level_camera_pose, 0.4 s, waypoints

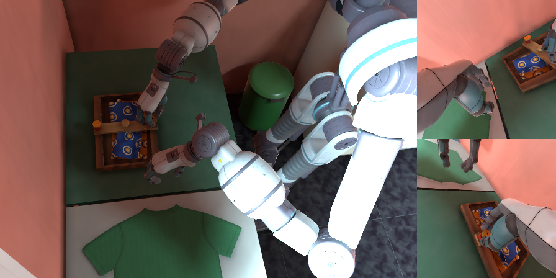R -66 1267 806, 1 100 -1, -65 0 -76, 19, tips 21 37 154, 34 75 155, 9 78 155. L -5 1214 564, 1 100 0, 97 -1 25, 43, tips 21 -27 153, 34 -90 154, 9 -90 154. Base. Camera 1349, 9 86 50, 99 -11 0
R484817452501600499435500424019t500500500i500500500m500500500 L499803391501600500597499525043t500500500i500500500m500500500 B500500500

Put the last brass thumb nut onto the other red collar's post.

R483817452500600499435499424026t500495500i500504500m500504500 L499804391501600500597499525043i500499500
